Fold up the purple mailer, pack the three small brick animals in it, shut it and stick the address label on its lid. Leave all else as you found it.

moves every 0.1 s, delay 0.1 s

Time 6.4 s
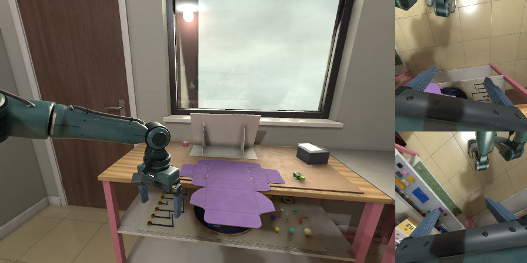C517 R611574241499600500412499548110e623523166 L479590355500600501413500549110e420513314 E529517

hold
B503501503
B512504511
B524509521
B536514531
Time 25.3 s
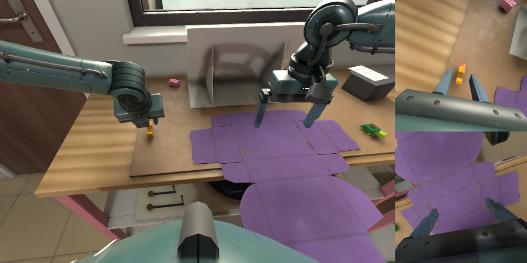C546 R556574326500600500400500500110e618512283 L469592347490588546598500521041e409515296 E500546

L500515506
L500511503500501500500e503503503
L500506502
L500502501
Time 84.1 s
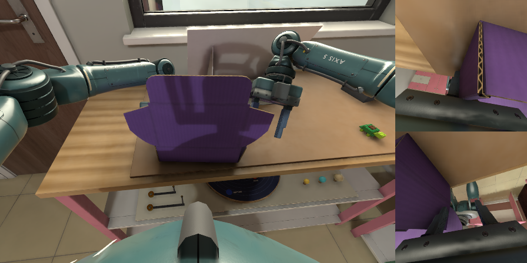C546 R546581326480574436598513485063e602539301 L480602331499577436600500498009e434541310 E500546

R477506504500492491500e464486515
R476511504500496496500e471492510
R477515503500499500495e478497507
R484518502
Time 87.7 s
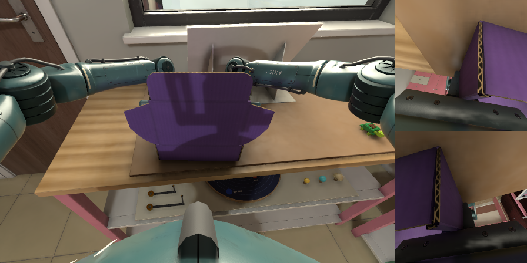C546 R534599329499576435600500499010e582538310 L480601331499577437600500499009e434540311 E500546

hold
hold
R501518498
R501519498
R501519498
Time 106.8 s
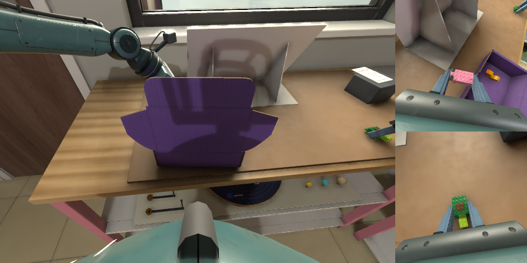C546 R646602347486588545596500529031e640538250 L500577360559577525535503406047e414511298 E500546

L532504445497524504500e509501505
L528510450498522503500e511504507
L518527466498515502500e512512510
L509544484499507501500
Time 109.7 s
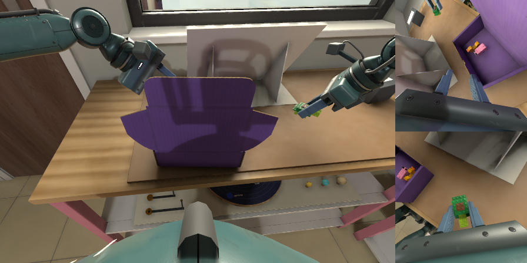C546 R575578345464589529562500578031e635530262 L490567350566573517442564450040e399522291 E500546

R439497496500485501500 L474494490529526500500e474514475
R439498494500485501500 L474493490529527499500e477517476
R439500493500485500500 L474493490529527499500e480518477
R439500492500485500500 L473494490529527499500
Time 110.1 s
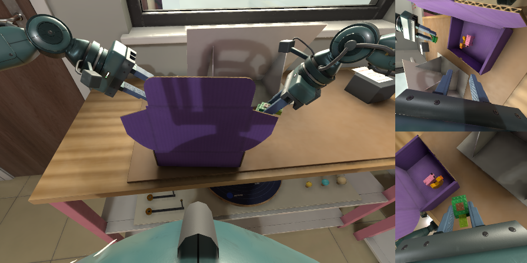C546 R551577343458589521546501589031e627526277 L480564346573566520433574500040e388529281 E500546

R439501492500485501500 L473494490530527499500
R439501492500486501500 L473493490530527499500
R440500493501486500500e462496531 L474493489529527499500
R440501493501485500500e457496530 L474494488529527499500
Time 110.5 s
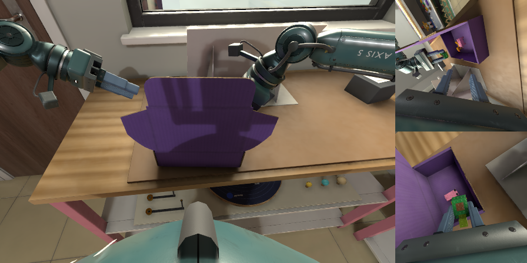C546 R521577338454588510522501598031e613525292 L466561341582556515448559562040e381537271 E500546

R446506493500486500500e460501525 L473494489530526499500
R454515493500489501500e463508521 L473494488530526499500
R472531496500494501500e478516513 L475495487529526500500
R489546499500497500500e488521508 L481495484526524500500
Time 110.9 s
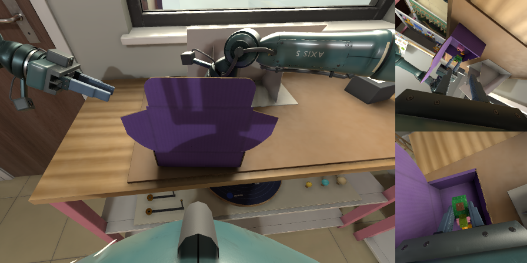C546 R500582335453588501503500600031e596525303 L455558336586551505480524595040e378540265 E500546

R498546500 L500497473518517500500
R501536500 L517499464510508500500
R501522500 L523500465504503500500
R501512500501500500513 L520500473
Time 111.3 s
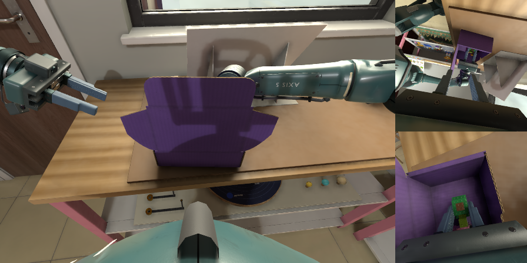C546 R498600335453588500502501600031e592534306 L456557323586550499501500600040e375540258 E500546

R500505500 L512501486
hold
L500500500
hold
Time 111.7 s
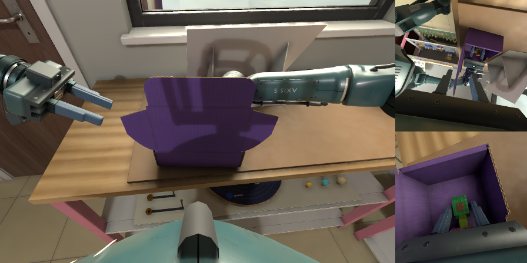C546 R498602335453588501502500600044e592535306 L461557318586550499501500600040e374540255 E500546

hold
R500489500 L508501500500500501485
R502477501500500500509 L516503500500500503500
R508468504500500503500 L525504499500500504500e505496517
R517465507499500506500 L532505500500500505500
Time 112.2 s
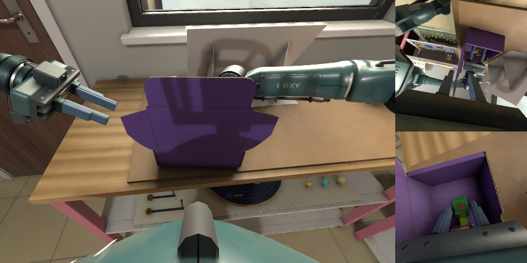C546 R498598335453588501502500600044e593533305 L463557318586551499501500600033e375540257 E500546

R533467513500500510500 L535505500500500506500
R546474518500500514500 L535505499500500506500
R553478521500500516500 L535505499500500506500
R553478521500500517500 L534505500500499506500
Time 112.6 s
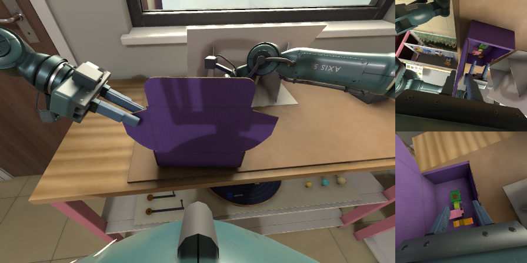C546 R512583340441581501502500600053e607534298 L479560318581559498502500600025e380539268 E500546

R552478516500500517500 L527505500500499505500
R550479508500500516500 L519503500501500503475
R545481488501499516500e530509465 L510502500
R539485468501499516500e534506454 L503502500
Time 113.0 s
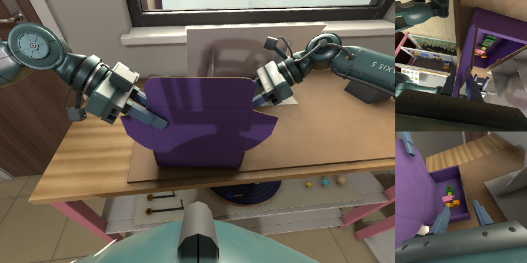C546 R534573347423563501502501600053e621541285 L491562317577564499501500600021e386537278 E500546

R536486456501500516500
R535486451500500517500 L499502500
R534487449500499516500
R529488449500499515500 L500504500
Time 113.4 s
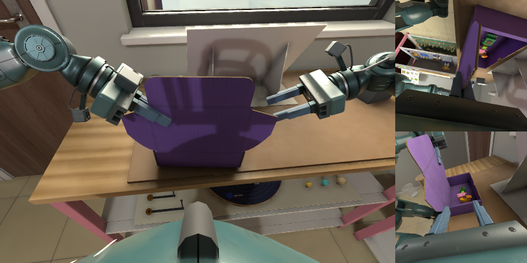C546 R551567331409542502502500600053e635543262 L492562318577564499501500600003e386538279 E500546

R513493449500499511500 L500507500
R494498451500499507500 L500510500
R475501464 L500511500
R464503480 L499511500499500500500
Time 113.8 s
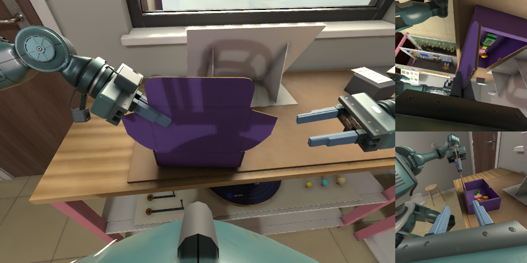C546 R559563312404527502502500600053e641539240 L492562318577564499501499600003e386538279 E500546

R466503492
R475501501
R488500513
R497500525
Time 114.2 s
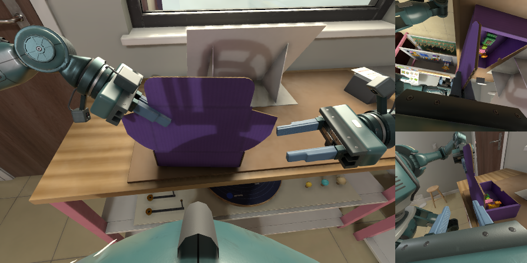C546 R544564303403526501501500600053e641540242 L492562318577564500501499600003e386538279 E500546

R496500529
R490500528 L500511500
R482500524e493504528
R476500520500501500495e492503527 Le499500501
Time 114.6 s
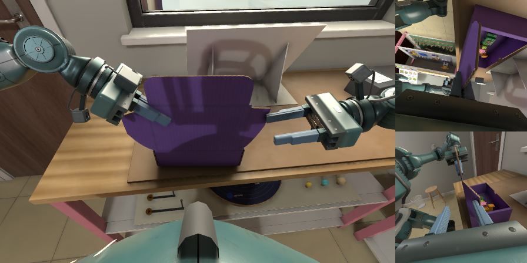C546 R542564314403526501501500600053e639544252 L491562318577564501500499600003e386538279 E500546

R473500516
R472501512500500500484
R472501505
R472500496500500500477
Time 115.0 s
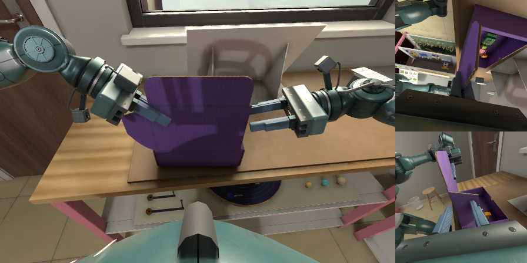C546 R531564321403526502502500600039e634546264 L491562318577564500500499600003e386537279 E500546

R478500492
R484500492500500500483
R491499495
R495498497
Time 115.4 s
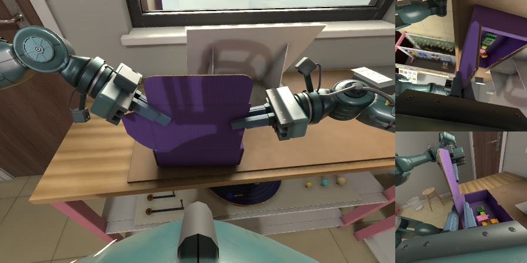C546 R522564318404526501502500600009e633547268 L491562318577564501499499600003e385537279 E500546

hold
R498500500
R498501501
R498502501
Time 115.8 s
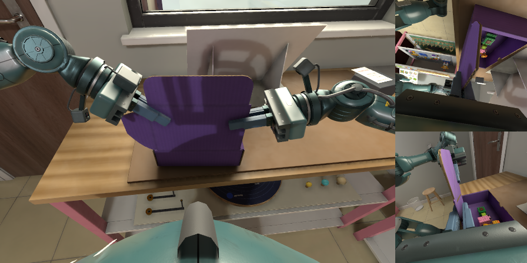C546 R522563317404526502502500600008e633546268 L491562318577564501500499600003e385537279 E500546

R499504501
R499506500
hold
R499505501
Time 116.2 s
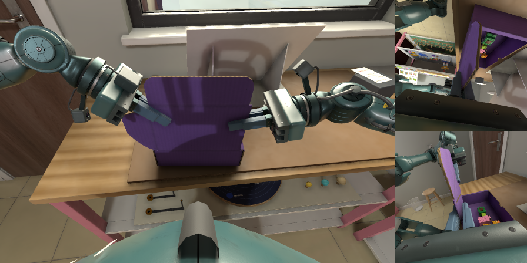C546 R521564317403526502502500600009e633547268 L491562318577564501500499600003e386537279 E500546

R499504501
hold
L500510499498501500522
L500507499
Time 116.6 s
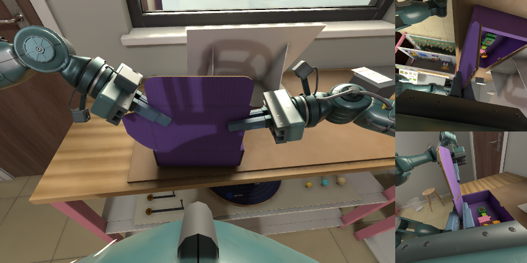C546 R521564317403525502502500600008e632547268 L491562318577564501500499600003e386537279 E500546

L499497500500501499522
L491493500501501497500
L481494500500501493500
L469495500499500489500
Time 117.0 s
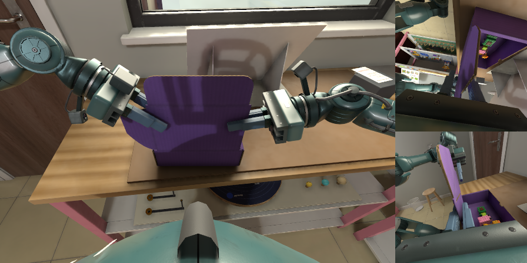C546 R521564317403525501502500600008e632547268 L490562317577563499501500600030e385537277 E500546

L461494501499500487500
L457493501500500485500
L458493499500500485523
L465499490500500486500
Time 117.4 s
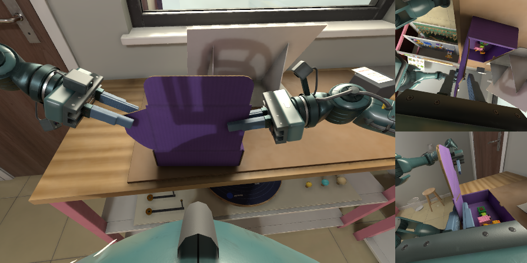C546 R521565317403526502502500600008e633547268 L471560318589545499501500600030e377542262 E500546

L477505481500501487500
L491509475500501488500
L504510474500500491500
L517508480
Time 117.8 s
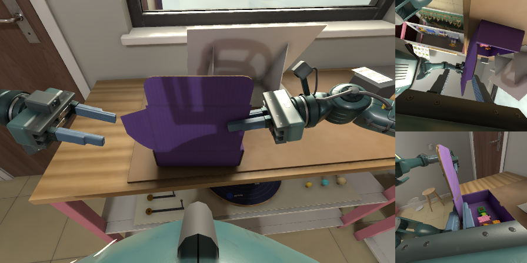C546 R521565317403526502502500600008e633547268 L463562310595530499501500600053e373541246 E500546

L523505490500500499500
L515503507
L505501522
L505500528e506508526
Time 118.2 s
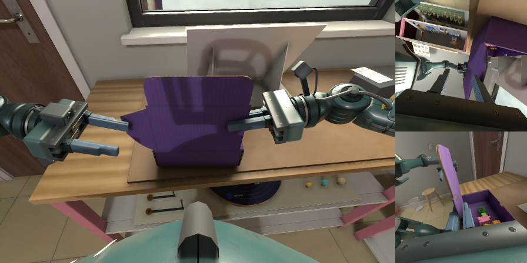C546 R521565317403526502502500600008e632547268 L470564308597526499501500600053e373542247 E500546

L511500526e509506530
L518500522e509506528
R500502498500499500495 L524500518500500500496e510508527
R499502497500498500494 L527500514e513507529
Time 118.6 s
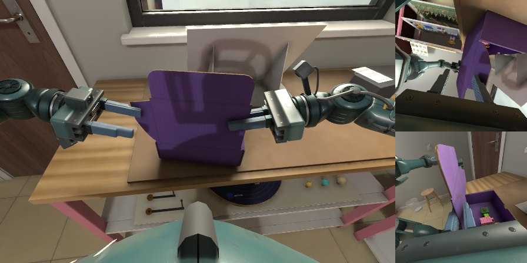C546 R522564318403526504504500600011e633547268 L475564318597526499501500600053e376545258 E500546

R497502496500497499495 L529500511500500500482e512508525
L529501505e510506520
L529501495500500500478
L522501489
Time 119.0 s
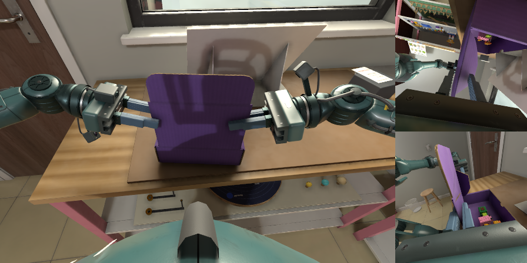C546 R522565317403526504504500600007e633547267 L487564322597526499501500600029e380548268 E500546

L514500489500500500484
R499502499 L507499492
L504498494500501500490
hold
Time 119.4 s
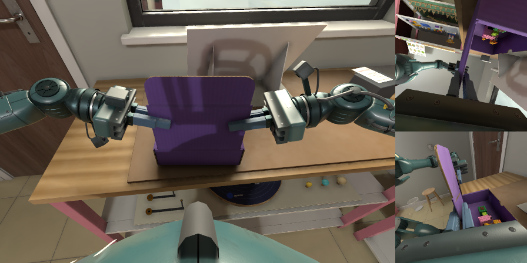C546 R522564317403526502502500600007e633547267 L492564319597526500500500600009e381548270 E500546

hold
L503500495
L503501496
L503503496
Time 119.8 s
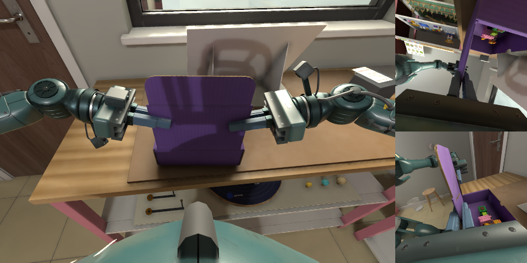C546 R522564317403526502502500600007e633547267 L492563319596526502498499600008e381548270 E500546

L504505496
L504505496
hold
hold
R499499503499499500511
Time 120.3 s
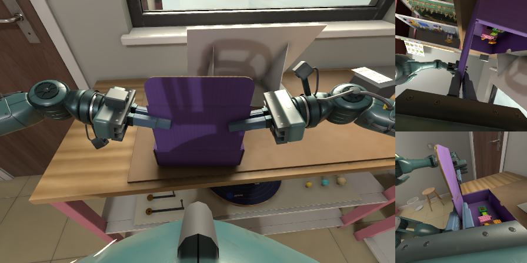C546 R522565317403526502502500600007e633547268 L492564319597526502498499600008e381548270 E500546

R499497506499498500535
R503497510500499500500
R509498512500500500536
R520499512
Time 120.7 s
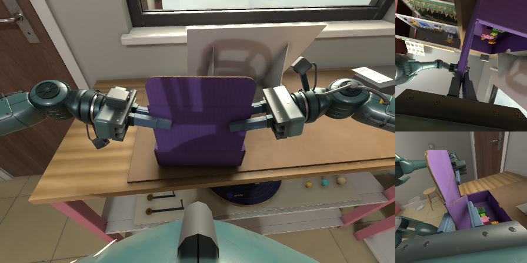C546 R522564319404526500500500600035e632547269 L493564318597525501499499600008e381548270 E500546

R530499510
R537495504501500499500
R537490497504500498505
R525487488514501497500
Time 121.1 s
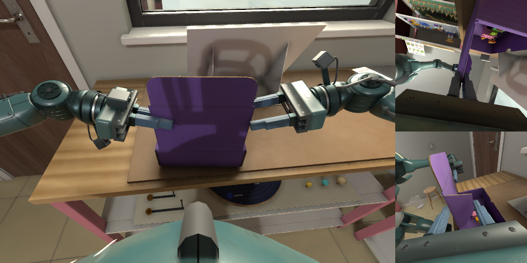C546 R534562322404527500500499600061e634546265 L493564318597525501499499600008e381549270 E500546

R509486479524501497500
R500486474530501496500
R497486474531501496500
R489486477526500497500
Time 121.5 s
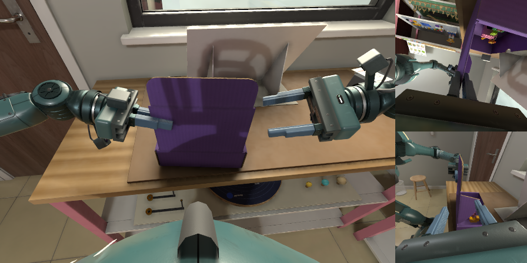C546 R539556313405530513501463593062e639542250 L493564318597525500500499600008e382549270 E500546

R480486483517500498500
R469485489509500499500
R462484493e494500532
R457484493e490496542
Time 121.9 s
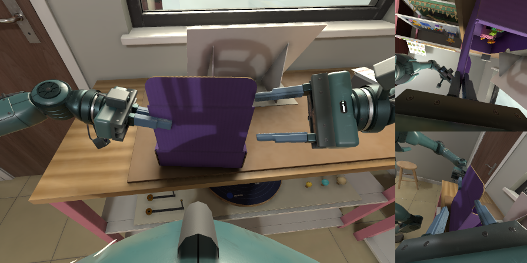C546 R529549307406528521501442582062e640540247 L492563318597524500500499600008e381549270 E500546

R455487494
R465494505
R479501519
R486509526
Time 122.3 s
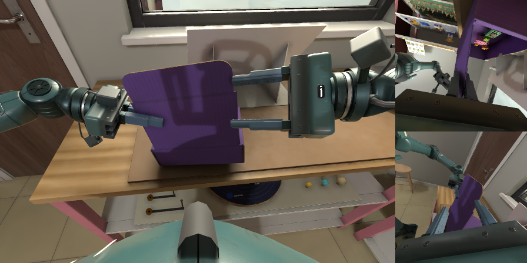C546 R519543307406525524505441581062e637538259 L488563320597525501499500600010e380548268 E500546

R487516526
R487522525
R487527522
R487533515
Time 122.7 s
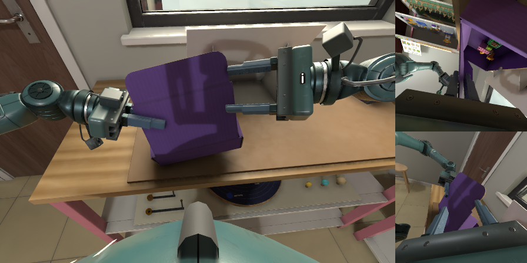C546 R519544319406524525506440580063e634541266 L489565320596527505495502600014e380548268 E500546

R488537507496495496481
R488536497
R487532488
R485526485
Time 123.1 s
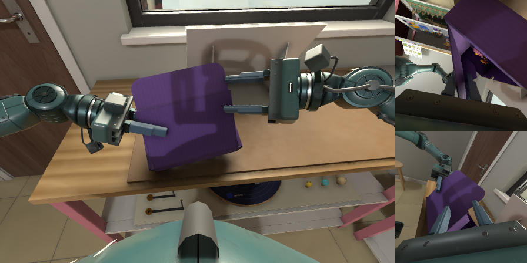C546 R519551325406523527508438578051e633545268 L489568318595531503496505600020e380547268 E500546

R483521487
hold
hold
R482517490494492495507 L516486499505505493509
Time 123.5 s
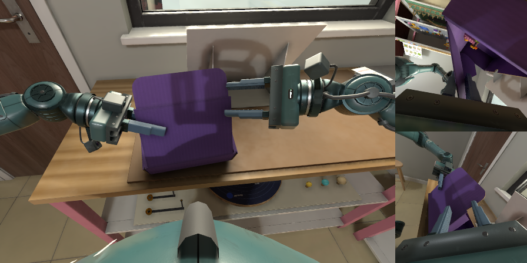C546 R520554324407523528508439579047e633545266 L489568318595532502496504600019e380547268 E500546

L515485501505505493511
L513492502
L503510504502504496522
R493503495 L496516506
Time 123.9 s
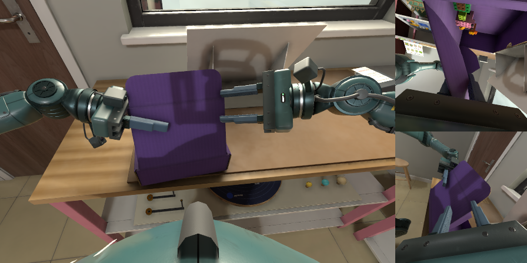C546 R517557322407528523503442581045e632546269 L490565320597526502498500600034e381548269 E500546

R494502496499497500500 L490518509500502500517
L482514507
R498502501499499500500 L475507503
R501502506494499500500 L468500503500501501500
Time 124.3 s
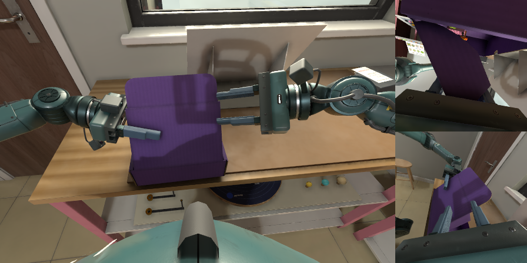C546 R516558321406528520501443582044e631546270 L486570322597525501499500600056e381551268 E500546

R501502512488500500500 L466495504500501501497
R501505519482500500500 L471493504
R500508522477500500500 L479495503500500500500
R500510524474500501500 L489498502
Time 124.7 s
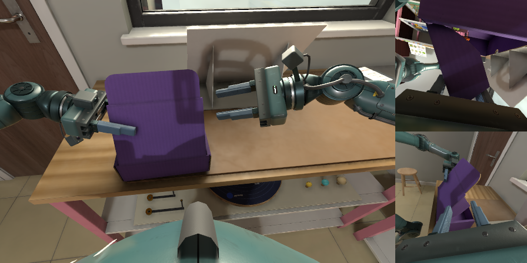C546 R516559328406532513500461592044e629547275 L471569324597526500500500600053e378549262 E500546

R500512523474500501497e485501520
R501515522474500500497 L500500500
R501516520475501500500
R500518518475501500500
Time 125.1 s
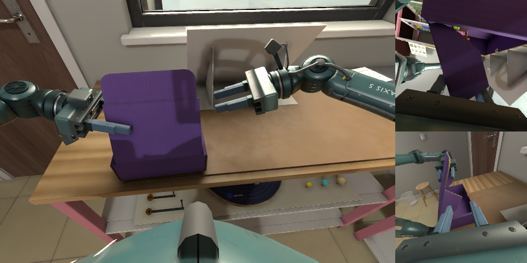C546 R516565338406534500500500600041e622548284 L470569324597526500500500600053e377549260 E500546

R500520517474500500500
R501522514474500500500
R501523512475500501500
R500519509480501501500
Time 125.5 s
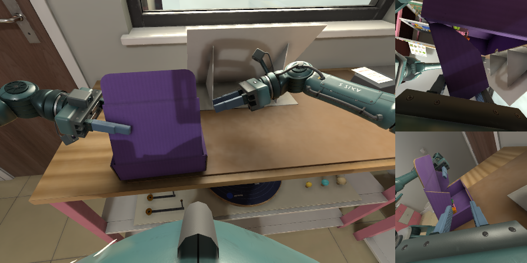C546 R516574344406532487500539592041e614552291 L470569324597526500500500600053e377549260 E500546

R499515506486501500521
R500512507493500499500
R500512510498500500529
R500513510500500500500
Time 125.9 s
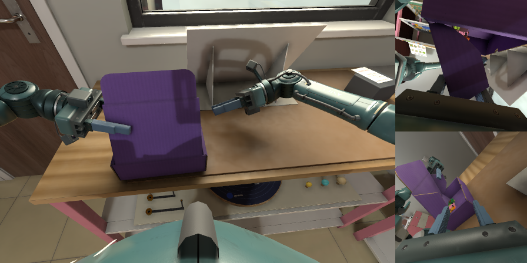C546 R516580347406529481500555584054e608555295 L470569324597526500500500600053e377549261 E500546

R500514509
R501515507
R500514504
R500512502
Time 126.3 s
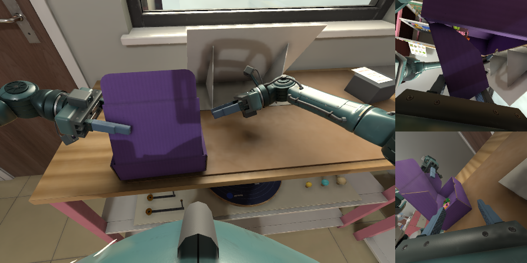C546 R516587351406529481500555584074e604558296 L470569324597526500500500600053e377549260 E500546

R500510500
R500509500
R500507500
hold
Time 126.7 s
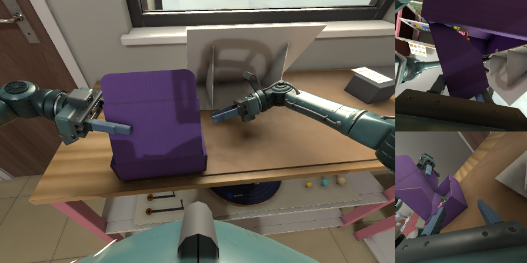C546 R516591352406529481500555584074e603560297 L470569324597526500500500600053e377549261 E500546

hold
hold
L500500499500499500540
L500500497500498500540
L500500496500496500540
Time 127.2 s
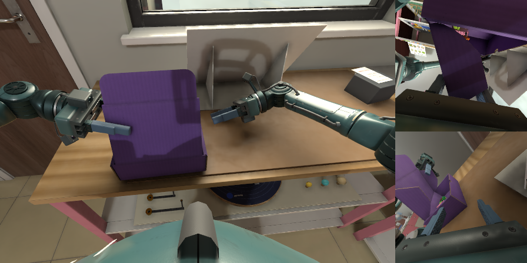C546 R516592352406529481500555584074e602561297 L470569324597526500500500600057e377549260 E500546

R500499499501500500515 L500499496500496500540
R501492495505499501500 L500499495500496500535
R503484489509498502500e516492492 L500499494500495500500
R505474483515497503500e524488487 L500499494500494500500
